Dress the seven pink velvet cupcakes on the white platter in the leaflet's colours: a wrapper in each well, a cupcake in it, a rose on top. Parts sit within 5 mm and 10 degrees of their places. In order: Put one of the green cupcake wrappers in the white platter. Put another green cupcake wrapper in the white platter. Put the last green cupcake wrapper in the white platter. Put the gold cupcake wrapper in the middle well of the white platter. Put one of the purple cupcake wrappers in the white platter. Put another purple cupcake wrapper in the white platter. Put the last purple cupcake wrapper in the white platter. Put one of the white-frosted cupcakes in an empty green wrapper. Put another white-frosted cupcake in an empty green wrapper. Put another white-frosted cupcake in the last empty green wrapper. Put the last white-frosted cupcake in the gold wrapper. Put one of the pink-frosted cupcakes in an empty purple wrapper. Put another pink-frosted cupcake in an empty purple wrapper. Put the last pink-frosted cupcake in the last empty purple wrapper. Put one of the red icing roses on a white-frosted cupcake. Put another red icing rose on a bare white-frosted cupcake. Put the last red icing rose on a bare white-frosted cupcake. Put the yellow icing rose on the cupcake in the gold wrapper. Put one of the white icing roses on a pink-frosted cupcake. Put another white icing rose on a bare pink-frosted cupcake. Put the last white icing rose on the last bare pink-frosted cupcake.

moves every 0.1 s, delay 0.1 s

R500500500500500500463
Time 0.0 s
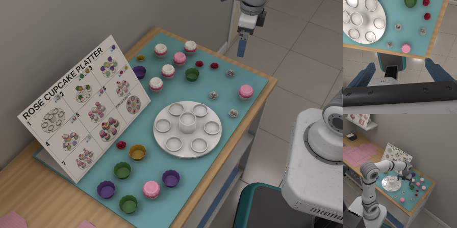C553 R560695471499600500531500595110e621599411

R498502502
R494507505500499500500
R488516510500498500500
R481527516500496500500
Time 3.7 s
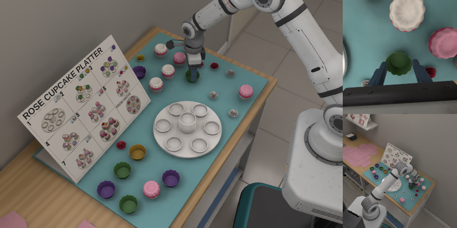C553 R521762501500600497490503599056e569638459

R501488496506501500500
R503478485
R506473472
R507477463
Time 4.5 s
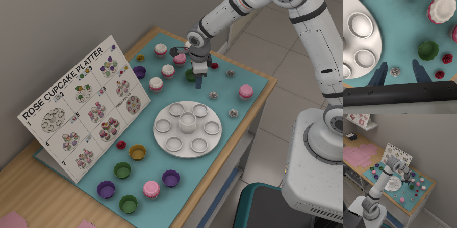C553 R525749478500600504491496599054e575622443

R503509456
R503511461
R502511472
R501509484
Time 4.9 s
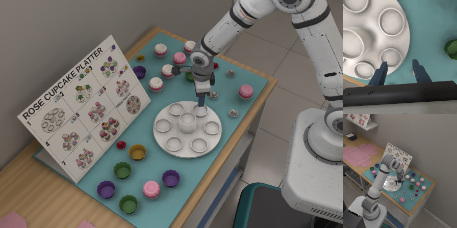C553 R527753460500600504491496599054e575618434

R500505493
hold
hold
hold
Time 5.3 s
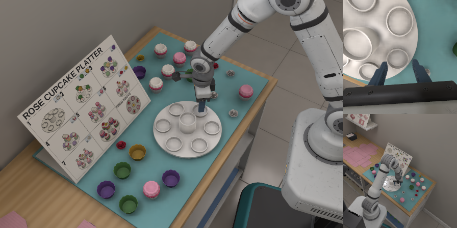C553 R527755457500600503491497599054e573619432

R500496506498499500519
R501491513497499499500
R501485525497500499500
R500481536
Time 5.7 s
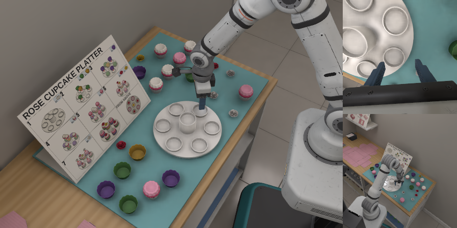C553 R527752461501600501490500599070e574619434

R498480544
R495481546
R492489547
R490500547
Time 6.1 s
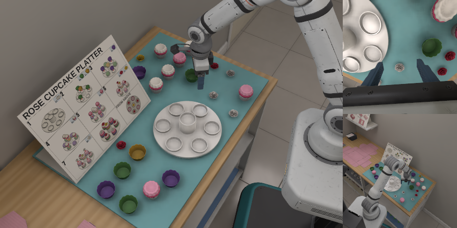C553 R526744480501600499490501599073e578619441

R490511545
R492517540
R495517528
R498513516
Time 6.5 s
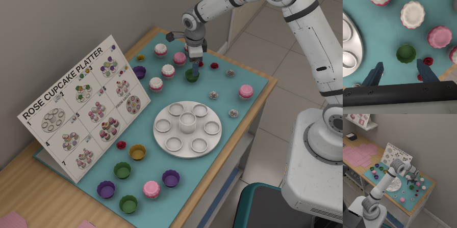C553 R522749498501600499490501599073e574628452

R500506507
R500501502
hold
hold
R500508500
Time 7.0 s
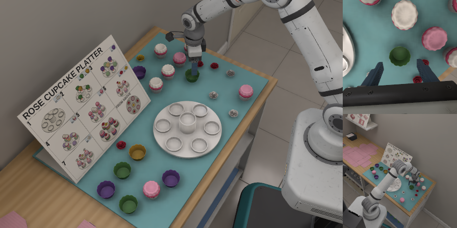C553 R522751501501600500490500599073e573631455

R499517500
R499522500
R499522500
R500520500
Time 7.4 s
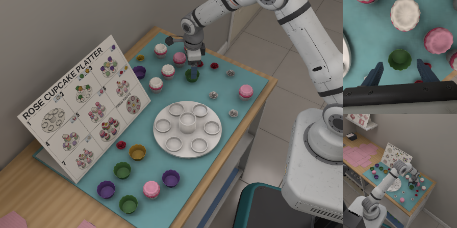C553 R521757501501600500490500599073e570634457

R500515500
R501510500
R501505500
hold
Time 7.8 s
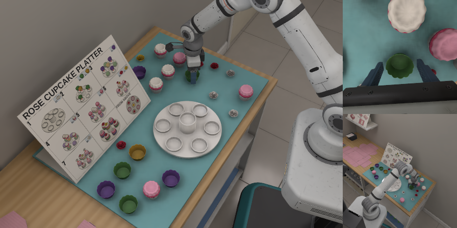C553 R521764501501600500490500599073e568638459

hold
R500500500500500500481
hold
hold
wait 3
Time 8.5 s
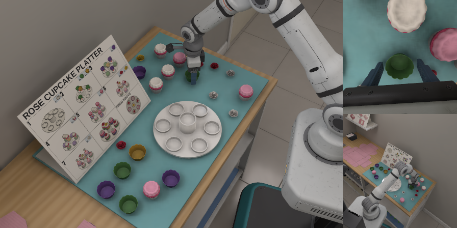C553 R521765501501600500490500599073e568638459

hold
hold
hold
hold
R500493500500500500497
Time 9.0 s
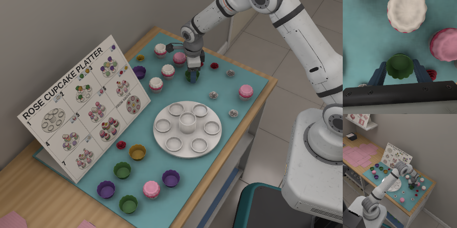C553 R521765501501600500490500599056e568638459

R500486499
R501480492
R502477483
R505476471
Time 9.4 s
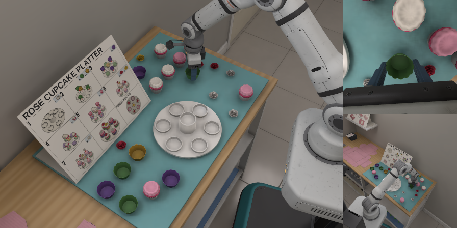C553 R521759499501600500490500599056e570635457

R507476461
R508479456
R508484454500500500500
R507493453
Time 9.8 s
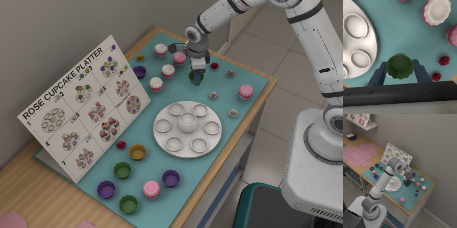C553 R525749482501600500490500599056e574624446

R506500453
R505507455
R504512460
R502512472
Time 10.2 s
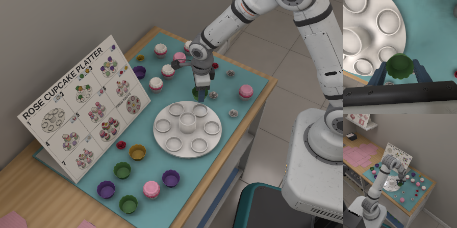C553 R527750462501600501490500599056e576618435

R501510484
R500505493
hold
hold
